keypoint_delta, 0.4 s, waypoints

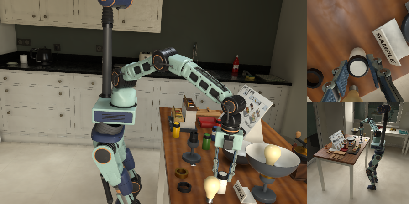R 301 547 909, 0 100 0, 96 0 -26, 39. Base. Camera 624, 2 29 96, 100 -6 0

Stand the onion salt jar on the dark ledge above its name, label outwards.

R500482501510500498492500503 B500500500
